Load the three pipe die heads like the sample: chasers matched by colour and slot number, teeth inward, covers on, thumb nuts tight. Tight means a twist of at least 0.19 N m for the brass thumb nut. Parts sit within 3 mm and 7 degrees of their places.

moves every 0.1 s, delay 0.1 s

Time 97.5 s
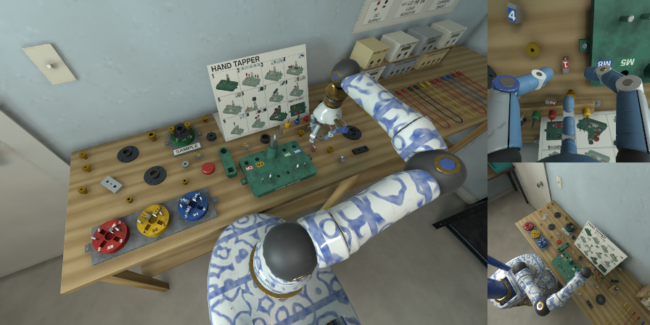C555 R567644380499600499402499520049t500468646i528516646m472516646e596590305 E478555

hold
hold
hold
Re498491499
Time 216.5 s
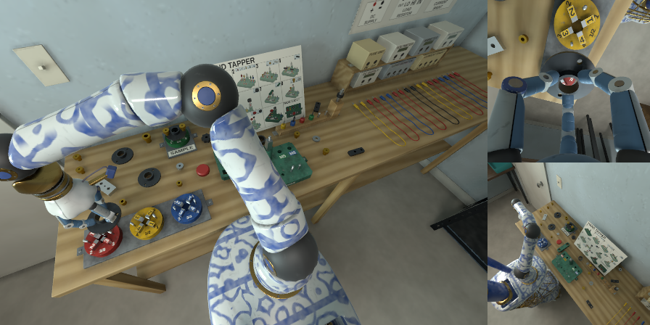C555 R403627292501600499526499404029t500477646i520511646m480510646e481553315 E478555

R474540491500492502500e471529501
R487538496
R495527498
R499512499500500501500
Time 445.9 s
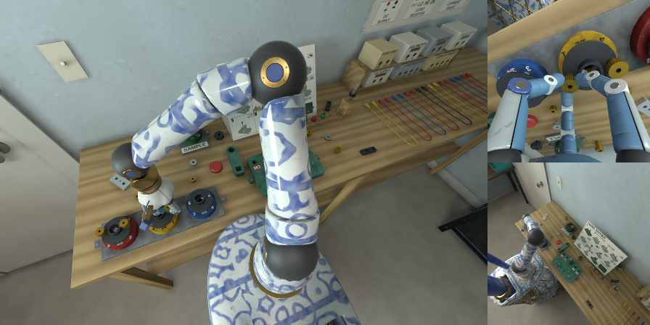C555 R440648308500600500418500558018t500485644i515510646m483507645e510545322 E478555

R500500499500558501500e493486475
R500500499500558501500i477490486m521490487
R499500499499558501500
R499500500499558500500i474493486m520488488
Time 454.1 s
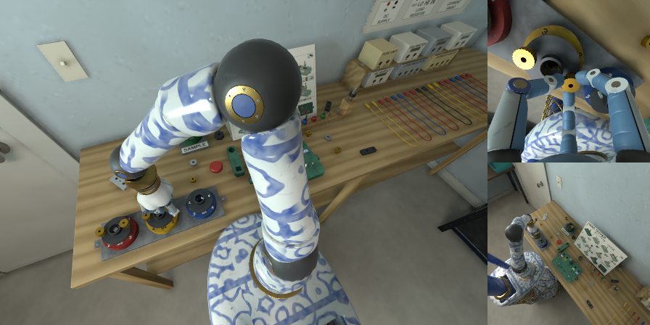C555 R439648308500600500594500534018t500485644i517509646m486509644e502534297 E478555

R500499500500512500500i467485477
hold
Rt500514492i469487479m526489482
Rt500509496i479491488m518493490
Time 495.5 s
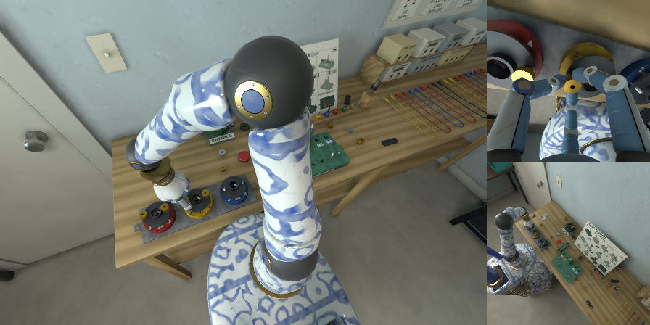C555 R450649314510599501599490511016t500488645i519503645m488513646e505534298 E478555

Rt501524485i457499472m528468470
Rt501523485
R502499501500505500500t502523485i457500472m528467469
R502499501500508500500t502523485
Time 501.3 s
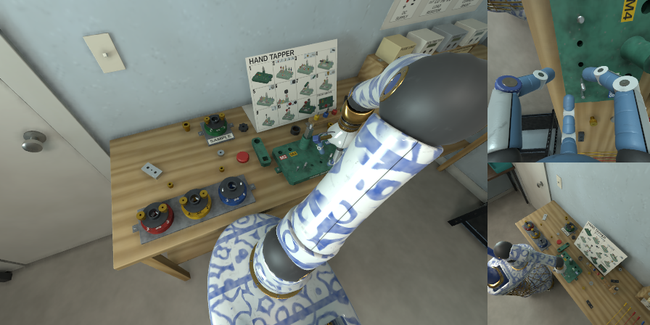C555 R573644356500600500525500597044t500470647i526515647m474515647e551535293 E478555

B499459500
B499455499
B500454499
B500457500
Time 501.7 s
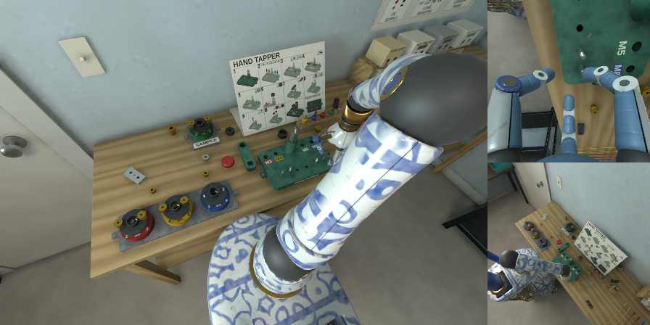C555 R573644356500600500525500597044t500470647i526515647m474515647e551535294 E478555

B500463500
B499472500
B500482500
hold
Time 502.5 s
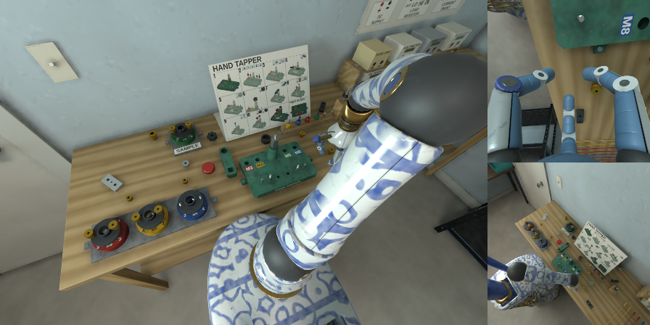C555 R573644356500600500525500597044t500470647i526515647m474515647e549535293 E478555

hold
hold
hold
R507500512500498500500
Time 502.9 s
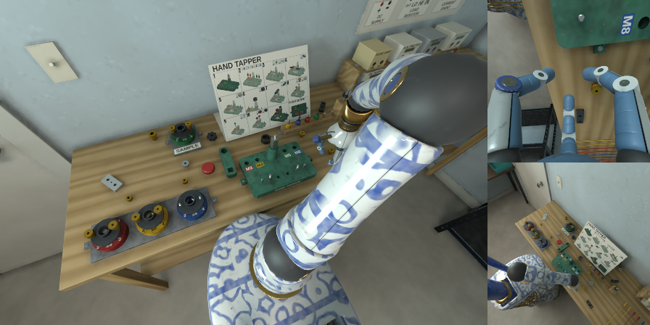C555 R573644356500600500525500597044t500470647i526515647m474515647e549535293 E478555

R515500525500495500500
R523503537500492500500
R526506542500491499500
R520513535500493499500
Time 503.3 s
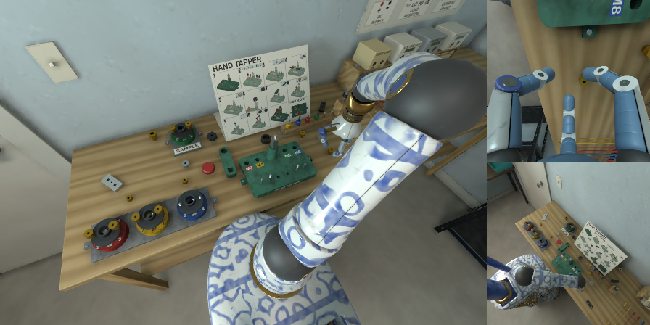C555 R580645368499600500516500599044t500470647i526515647m474515647e556540299 E478555

R512518523501495500500
R506513510
hold
R500500500
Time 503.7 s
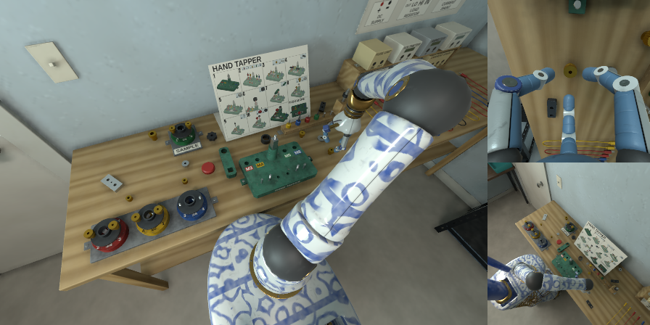C555 R584650376499600500510500599044t500470647i526515647m474515647e563548308 E478555

R500500500500500499500
hold
hold
R501506501
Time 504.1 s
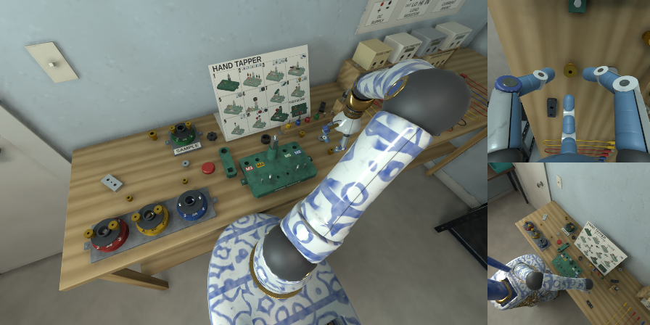C555 R584650376500600500510500599044t500470647i526515647m474515647e563548308 E478555

R501513502
R501516502
R500515501
R500515500
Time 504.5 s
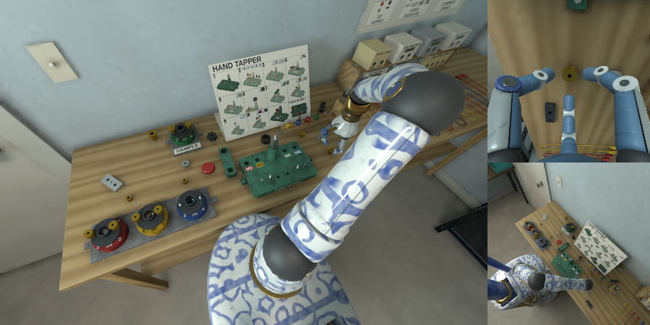C555 R585655376500600500510500599044t500470647i526515647m474515647e564550310 E478555

R500513500
R500510500
R500506500
R500503500
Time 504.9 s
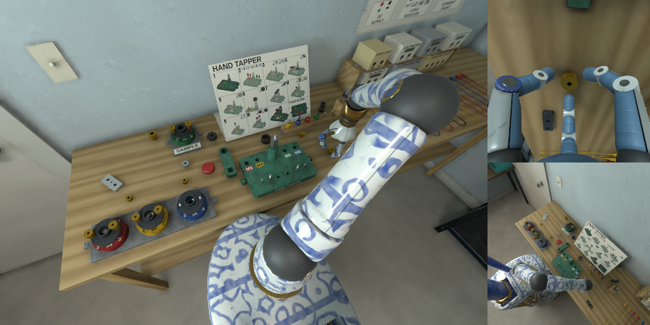C555 R585661377500600500510500599044t500470647i526515647m474515647e565552312 E478555

hold
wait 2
Rt500505500i495497500m505497500
hold
Rt500505500i495497500
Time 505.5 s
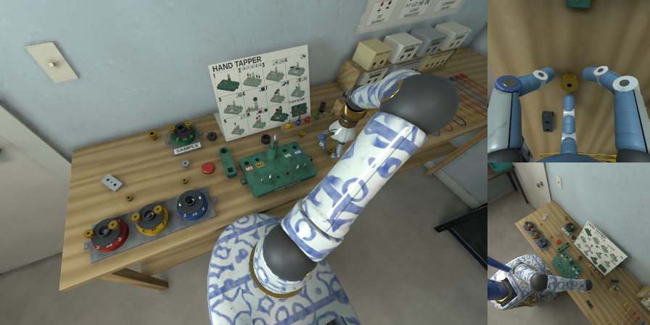C555 R585661377500600500510500599042t500471647i525515647m475515647e565552312 E478555

Rt500505500i495497500m505497500
Rt500505500i495497500m505497500
Rt500505500i495497500m505497500
Rt500505500i494497500m505497500
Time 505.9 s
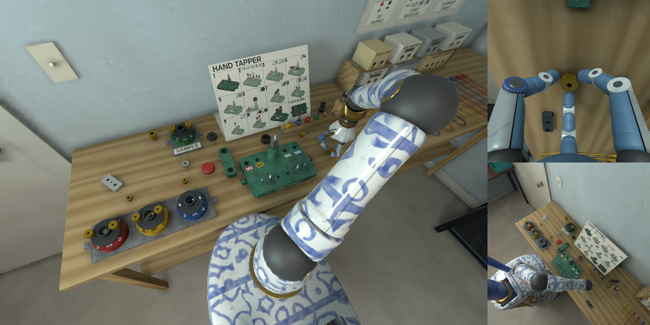C555 R585661377500600500510500599030t500477647i520511647m480512647e565552312 E478555

Rt500505500i494497500m505497500
Rt500505500i499500499m501499499
Rt500505498i492495496m507496496
Rt500512493i482490489m517490489
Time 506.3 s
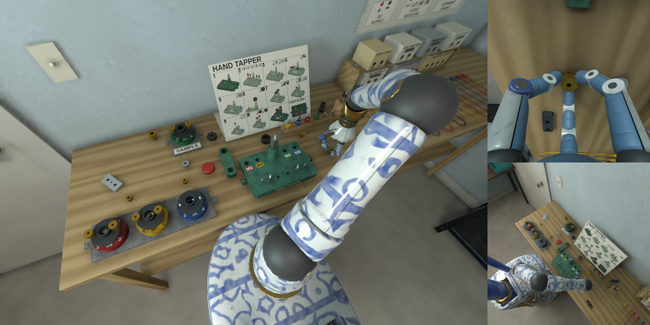C555 R585661377500600500510500599022t500482647i516509648m483510648e565552312 E478555

Rt500519489i473484482m526485483
Rt500521488i472484481m527484482
Rt500520489m526485483
Ri472486481
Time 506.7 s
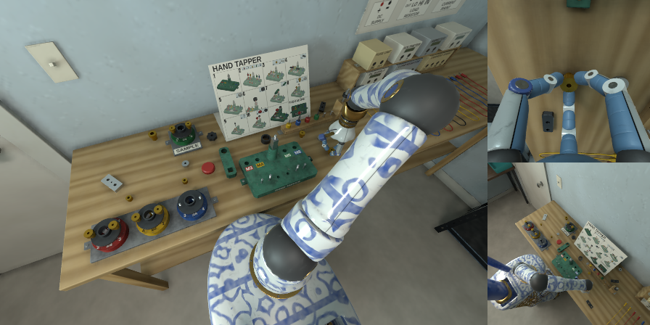C555 R585661377500600500510500599018t500483646i515508647m485509646e565552312 E478555

hold
Rm525485483
R500492500
R500478500e498492491
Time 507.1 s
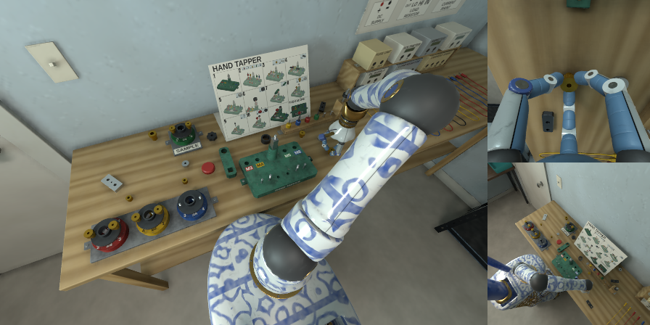C555 R585661377500600500510500599018t500483646i515508647m486509646e565552312 E478555

R500461499
R500446499
R496437500500495500500
R489436501500485500500
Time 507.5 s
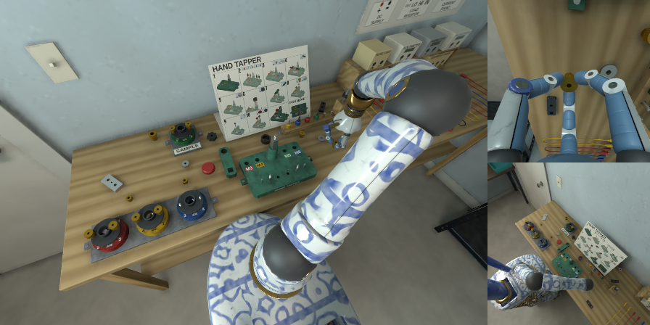C555 R585646376500600500510500599018t500483646i515508647m486509646e562547307 E478555

R480445502499473500500
R470459503499462500500
R462473504499455500500e491493492
R458483504499452500500e494496494
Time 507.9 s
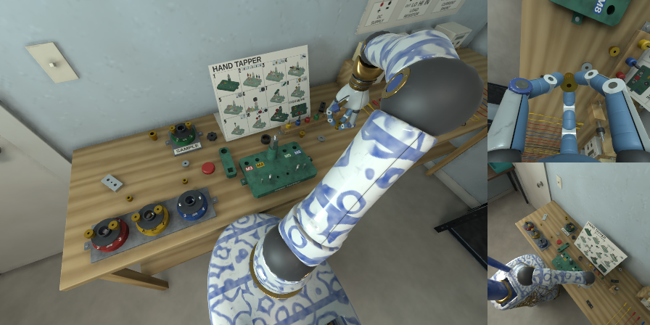C555 R577623377500600501474500597018t500483646i515508647m486509646e555540301 E478555

R456490503499451500500m524484484
R453495503499451500500
R448498501499451500500
R445500498499451500500
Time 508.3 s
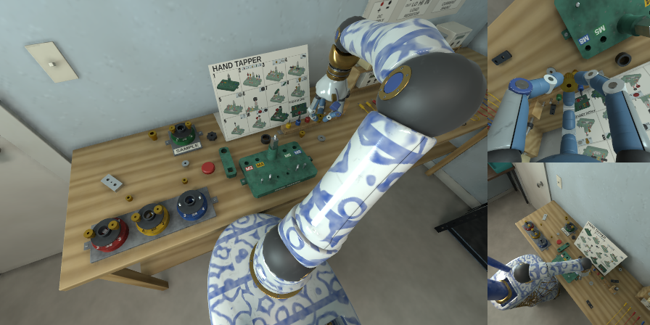C555 R561618378501600500422500563018t500483646i515508647m485509646e551538299 E478555

R442500495500451501500e493496498
R439499492500452501500e494497498
R437499488499452500500
R435500484499452500500
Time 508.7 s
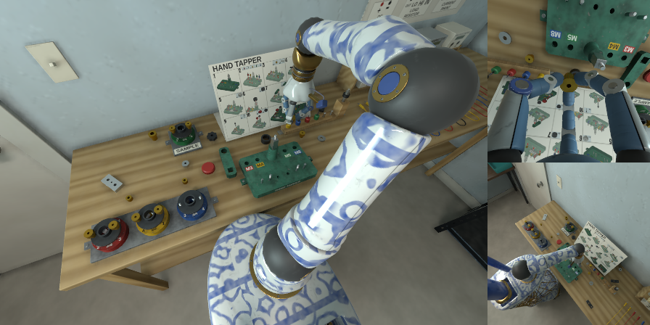C555 R534618376500600501401500486018t500483646i515509647m485508646e547536298 E478555

R434500480500453501500
R435500476500454501500e494498502
R437500472499455500500m526486483e496500504
R439500469499456500500e496501506
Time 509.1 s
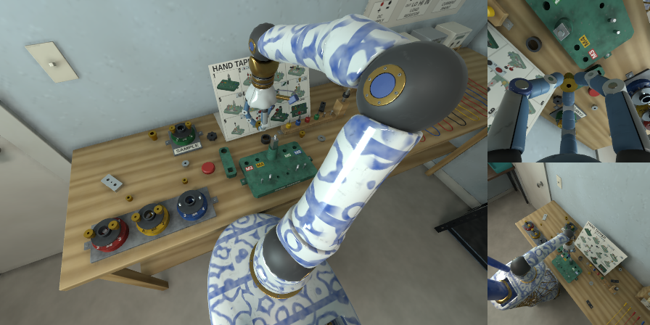C555 R509618369501600501427501431018t500483646i515509647m485508646e543535298 E478555

R440500465499456501500
R442499461499456501500
R445500458500455501500
R448500455500453501500
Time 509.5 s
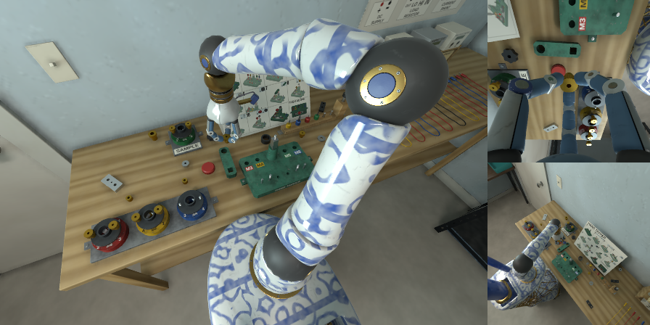C555 R481618352501600501494501400018t500484646i515508647m485509646e540535301 E478555

R452500452499452501500
R457501452499452500500
R462507453499452500500
R466517455499452500500
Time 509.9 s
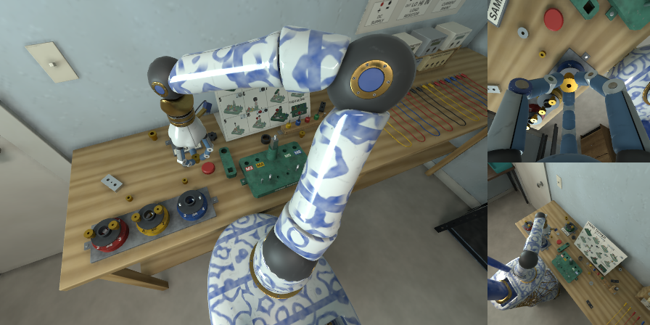C555 R461618332501600501560501420018t500484646i515508647m485509646e536537308 E478555

R472530461499457501500e477512526
R478545469499464501500e474514525
R486548479499475501500
R493541490499487501500
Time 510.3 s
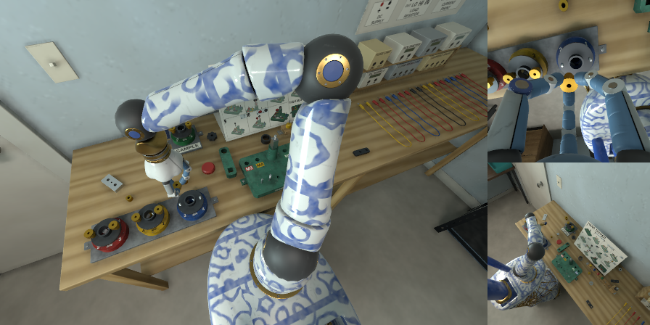C555 R450628317501600501594500466018t500484646i515508647m485509646e526542319 E478555

R498527496
R500513499
hold
hold
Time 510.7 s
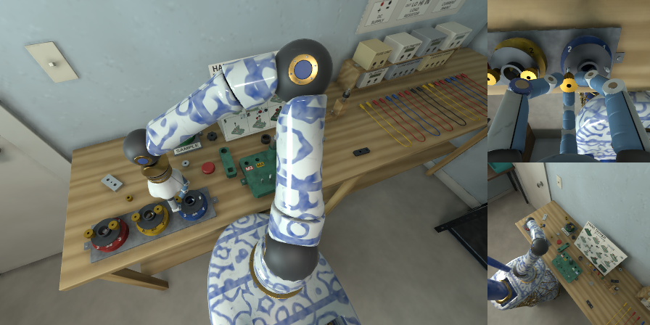C555 R447643312500600500599500483018t500484646i515508647m485509646e520546323 E478555

hold
R500502500
R501504501
R501504501
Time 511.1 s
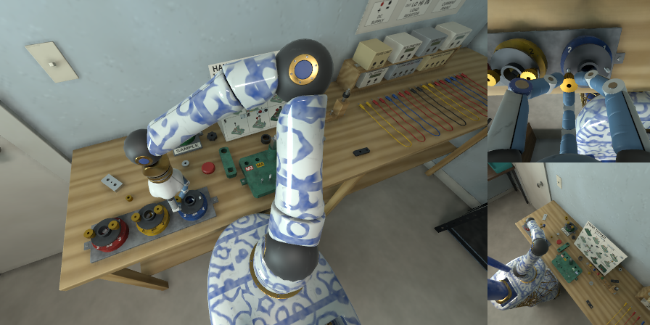C555 R447643313500600500598500483018t500484646i515508647m485509646e520546324 E478555

R500503501
R500503500
R500503500
R500503500
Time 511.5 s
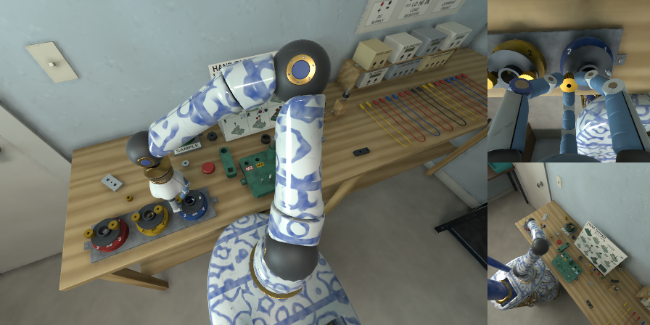C555 R447645313500600500598500483018t500484646i515508647m485509646e520546324 E478555

R500503500
hold
hold
R500500500
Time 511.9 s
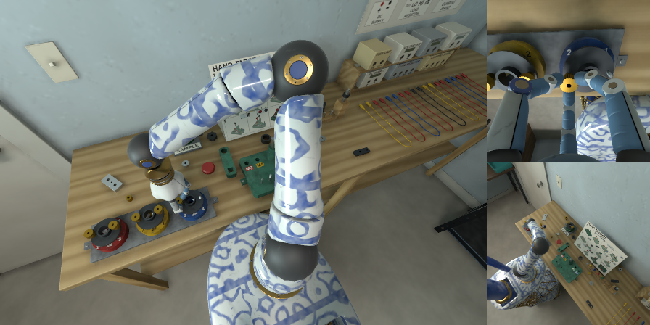C555 R447646313500600500598500483018t500484646i515508647m485509646e519547325 E478555

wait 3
R499501499
R497502499
R498502500
R499502500500503500500
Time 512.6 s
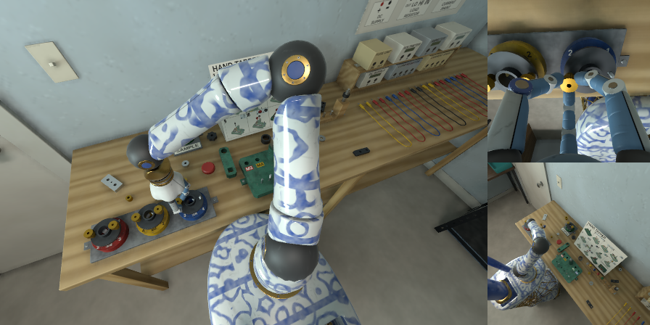C555 R447647313500600500598500482018t500484646i515509647m485509646e518547325 E478555

R499502500500523500500
R499501500499544501500
R499500500500555501500
R499500501500558500500i471487481m523483484
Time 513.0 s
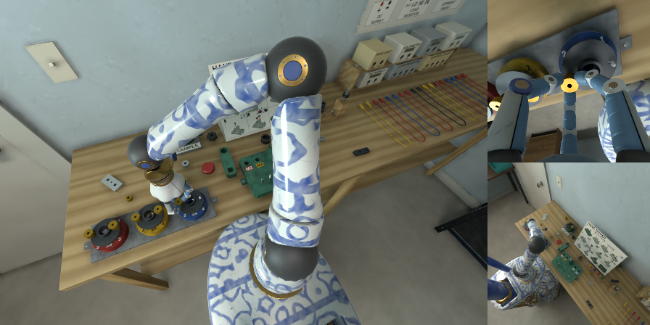C555 R447648313500600500582500443018t500484646i516508647m486510646e517544321 E478555

R499500501500558500500
R500500501500558501500
R500500501500558501500
R500500501500558501500
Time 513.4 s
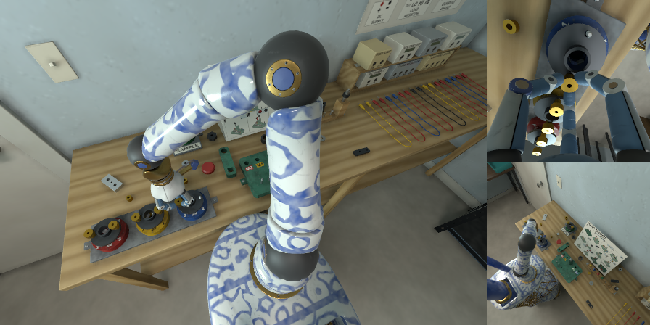C555 R447648313500600500522500403018t500484646i515509647m486510646e512537309 E478555

R500500501500557501500
R501500501500558501500
R501500501500558501500
R501500500500558500500
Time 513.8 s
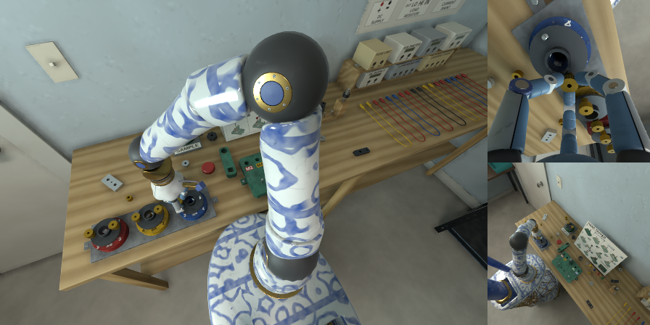C555 R447648313500600500434500425018t500484646i515509647m486509646e509534300 E478555

R501500500499558500500
R501500500500557501500
R501500500500557501500
R501500500500557500500
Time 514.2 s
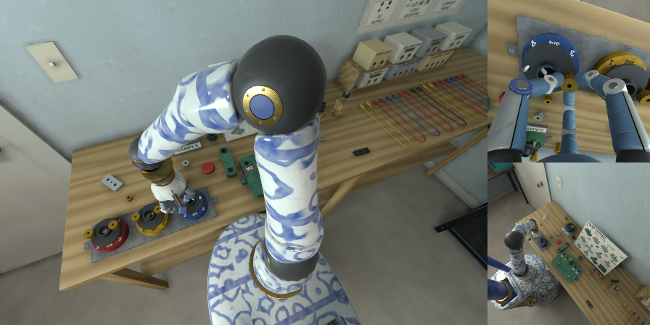C555 R447648313500600500400500500018t500484646i515509647m485509646e507532295 E478555

R501500499499557500500
R501500499500557501500
R501500499500557501500
R500500499500557500500
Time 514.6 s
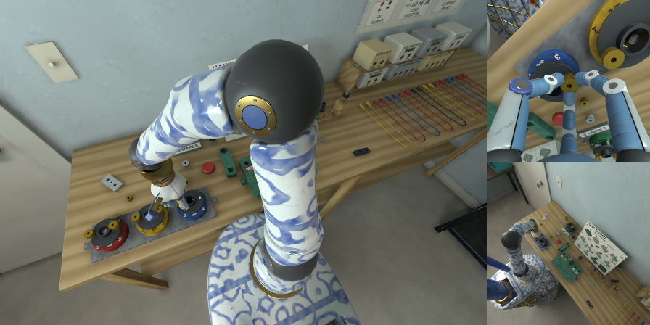C555 R447648313500600500434499575018t500484646i515509647m485509646e505532291 E478555

R500500499499557500500
R500500499499557501500
R500500499500557501500
R500500498500557500500
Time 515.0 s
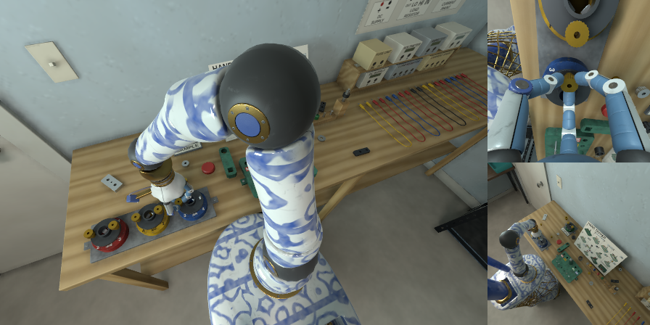C555 R447648313500600500502500600018t500484646i515509647m485509646e504531289 E478555

R499500499499557500500
R499500499499557501500
R499500499500557501500
R499500499500557500500
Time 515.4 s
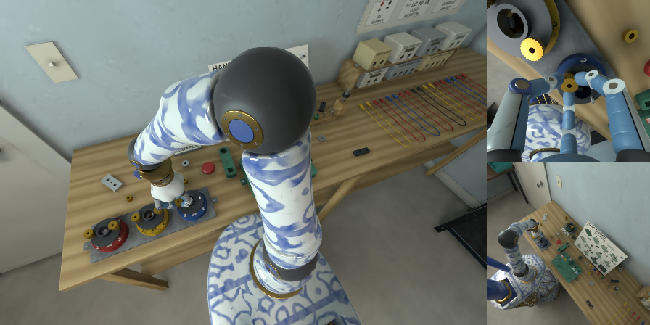C555 R447648313500600500582500557018t500484646i515509647m485509646e503531287 E478555

R499500499500557500500
R499500500500553501500
R499500500500534501500
hold
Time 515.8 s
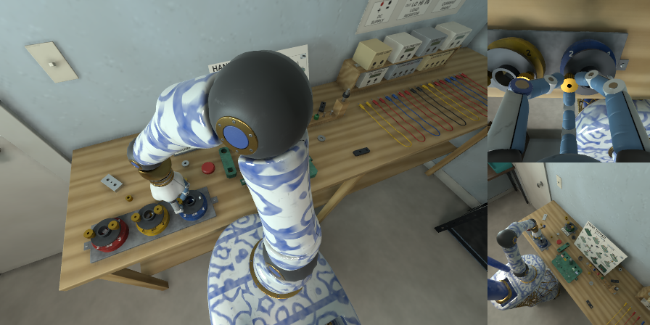C555 R446648313500600500598500482018t500484646i515509647m485509646e502531286 E478555

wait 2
Rt500510495i484493492m513492493
R499499499500498500500t500501500i499500500m501500500
R499498499500497500500t500499500i501500500m499500500
R499498499500494500500t500498500i501500500m499500500
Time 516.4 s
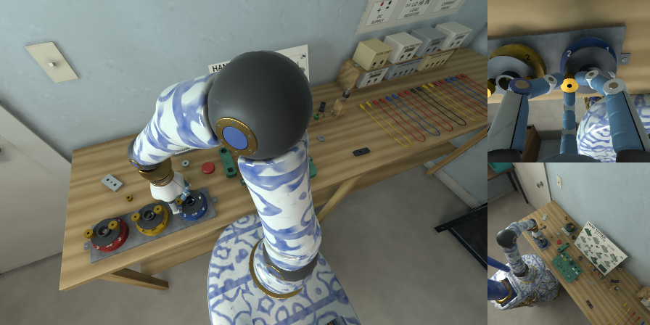C555 R446648313500600500598500478019t500484646i516510647m485510647e501531285 E478555

R499499499500488500500t500498499i501500499m498500499
R500499499500480500500t500497500i501500499m498501500
R500500500500464500500t500494501i504502499m495503500
R501500499500450500500t500494501i505502499m495502500
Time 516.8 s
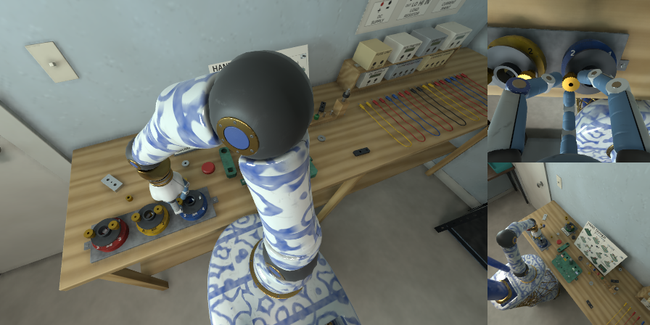C555 R446647313500600500600500495025t500481646i519512647m483511646e502531285 E478555

R501500499500443499500i504502499
R501500499501441499500i501501500e504500506
R501500500500441500500t500499500
R502500501500442500500t500499500
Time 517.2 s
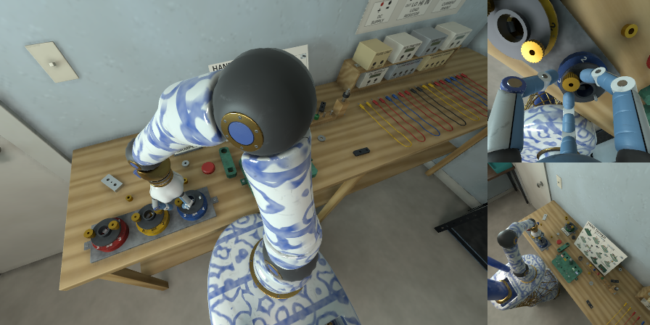C555 R446647312500600500573500568035t500475647i523513646m478513646e503531287 E478555

R501500500500442499500
R501500500500442499500i500499500
R501500501500442500500
R501499501500442500500
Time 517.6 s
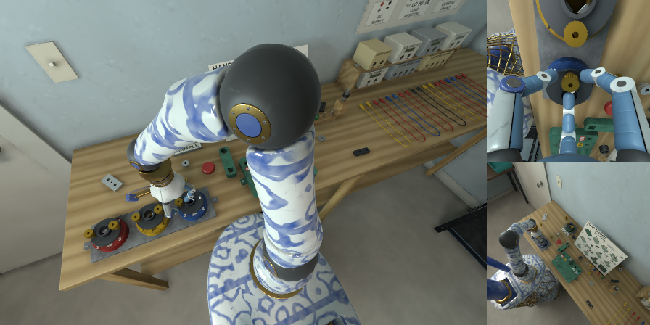C555 R447647312500600500496500600035t500474647i522513647m478513646e504531289 E478555

R501499501500441499500
R500500501500441499500
R500500501500442500500
R500500501501442500500
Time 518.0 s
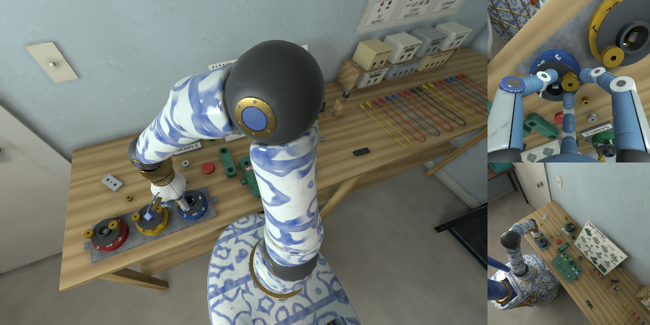C555 R447647313500600500428500570035t500474647i523513647m478513646e505532291 E478555

R500500501501441499500e504502510
R500500501500442499500
R500500502500442499500
R499500501500442500500
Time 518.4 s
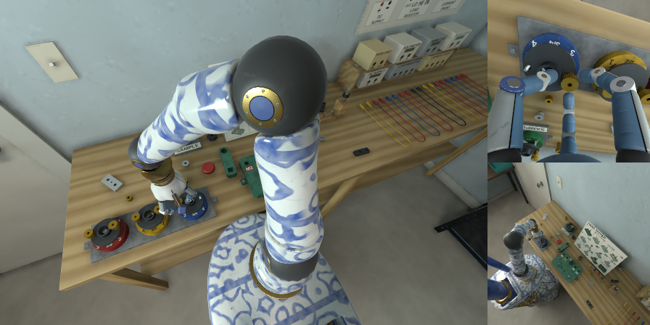C555 R447647313500600500402500480035t500474647i523513647m478513646e507532295 E478555

R499500500500441500500
R499500500501442499500
R499500500501442499500e507505518
R499500500500446500500
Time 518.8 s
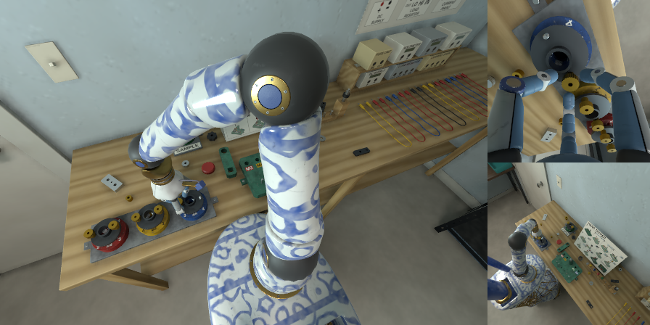C555 R447647313500600500451500413035t500474647i523513647m478513646e509533299 E478555

R500500500500466500500
R500500500500487500500
hold
R500500500
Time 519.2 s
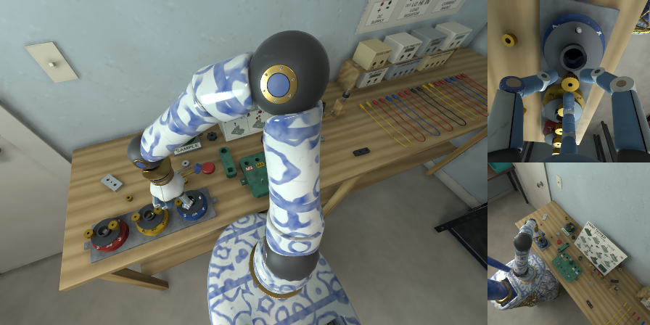C555 R447647313500600500501500400035t500474647i523513647m478513646e511535305 E478555

hold
hold
Rt500505500i495498500m504498500
hold
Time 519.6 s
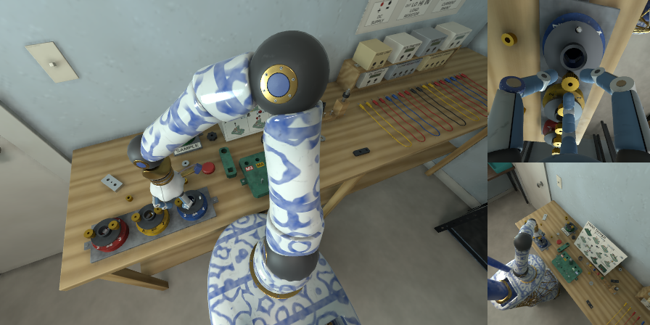C555 R446647313500600500502500400035t500474647i522513647m478513646e511535305 E478555

Rt500505500i495498500m504498500
Rt500504500i496498500m504498500
Rt500506497i491495496m508495496
Rt500515492i480488488m518489489
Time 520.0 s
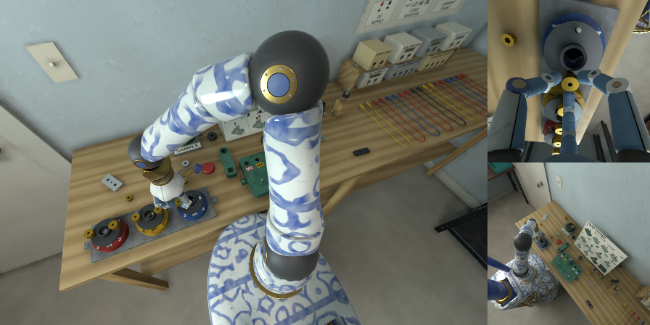C555 R447647313500600500502500400025t500480647i518511647m482510646e511535305 E478555

R500501500500512500500t500519489i473484481m524486483
R501501500500534500500t500512494i481489488m517491490
R501500500500550500500t500510495i482491490m515493492
R501500500500556501500t500514493i477488486m520491488
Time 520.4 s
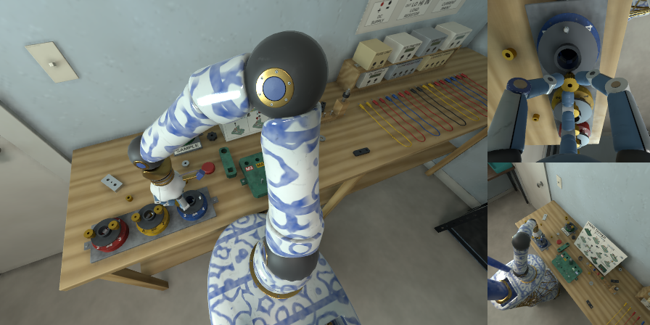C555 R447648313500600500479500402018t500484644i517509645m485507644e510535303 E478555

R501500500500556501500t500518490i473486482m524489484
R501500499500556500500t500520488i470484479m527487481
R501500499499556500500
R501500499499556501500i471484479
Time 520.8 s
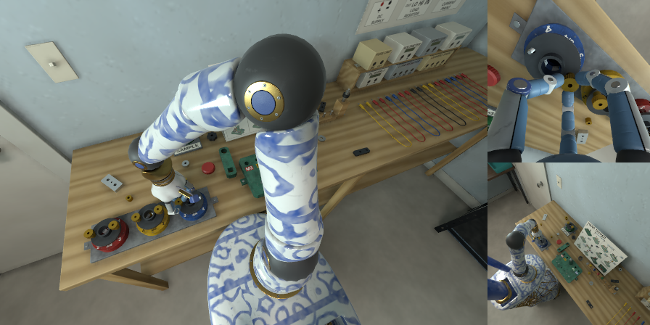C555 R447648313500600500409500458018t500484644i516509645m485507644e507533296 E478555

R501500498500555501500t500519489m528488481
R501500498500555500500t500520488i470483478m529488480
R500500498500556500500
R500500498500556500500
